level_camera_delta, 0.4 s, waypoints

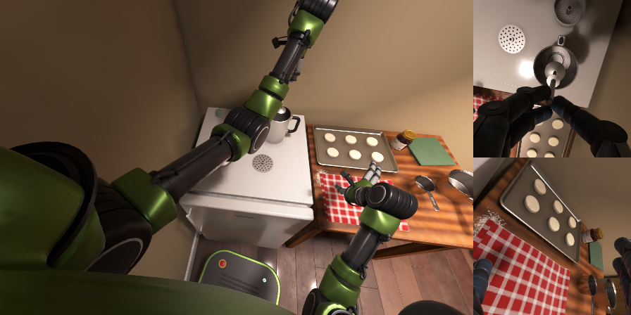R 438 610 316, 45 51 73, 60 -78 17, 126, tips 0 -75 146, 12 74 147, -12 74 147. L 190 397 616, -3 100 -5, 3 5 100, 0, tips 0 7 146, 12 -9 148, -12 -6 146. Base. Camera 1577, 0 83 55, 100 0 0

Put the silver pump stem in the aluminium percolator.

R500500500500500500500i500500500m500500500 L501605503499500502500t500496498i500506498m500500501 B500500500
